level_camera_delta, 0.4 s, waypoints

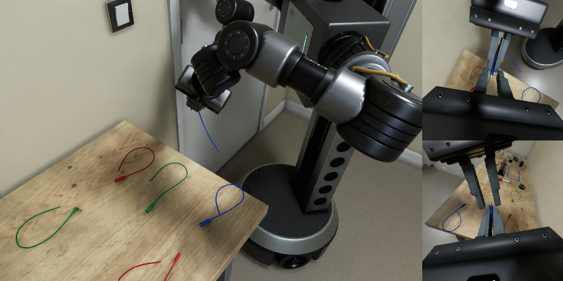R -31 477 645, -47 44 -76, -86 -43 27, 5. L -28 455 621, -21 79 58, 86 43 -28, 20. Camera 698, 1 68 73, 100 -2 0

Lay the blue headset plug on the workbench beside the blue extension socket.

R500500500500500500495 L498508505501500499497
